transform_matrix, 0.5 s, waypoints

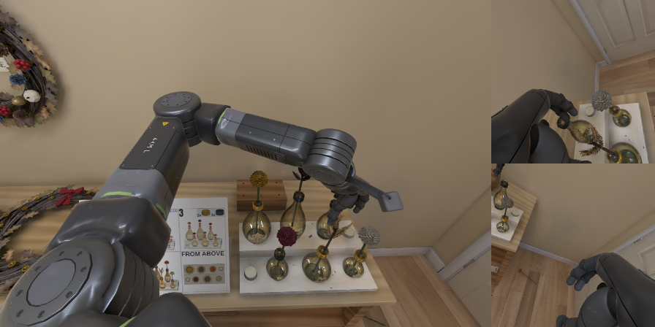R 347 -399 1265, 0 0 -100, 90 43 0, 43, tips 15 18 124, 24 76 126, 7 76 125, -10 40 66, -21 39 60. L 444 103 1108, 0 0 -100, -97 26 0, 66, tips 15 -7 125, 24 -87 126, 6 -87 126, -10 -40 66, -22 -40 60. Base. Head 43 37. Camera 55 57 1495, 58 55 -60, 68 -73 0
right matrix: -0.431 0.903 0.000 0.347 0.903 0.431 0.001 -0.399 0.001 0.001 -1.000 1.265; gripper: 0.043; thumb: 0.015 0.018 0.124; index: 0.024 0.076 0.126; middle: 0.007 0.076 0.125; ring: -0.010 0.040 0.066; little: -0.021 0.039 0.060
left matrix: -0.261 -0.965 -0.001 0.444 -0.965 0.261 0.002 0.103 -0.002 0.001 -1.000 1.108; gripper: 0.066; thumb: 0.015 -0.007 0.125; index: 0.024 -0.087 0.126; middle: 0.006 -0.087 0.126; ring: -0.010 -0.040 0.066; little: -0.022 -0.040 0.060
base: 0.000 0.000 0.000
head: 0.751 0.645

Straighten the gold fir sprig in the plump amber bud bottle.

right matrix: -0.431 0.902 0.000 0.347 0.902 0.431 0.000 -0.399 0.000 0.000 -1.000 1.265; thumb: 0.015 0.018 0.125; index: 0.024 0.075 0.126; ring: -0.010 0.041 0.066; little: -0.021 0.039 0.059
left matrix: -0.261 -0.965 -0.002 0.443 -0.965 0.261 0.002 0.104 -0.002 0.002 -1.000 1.066; index: 0.024 -0.088 0.126
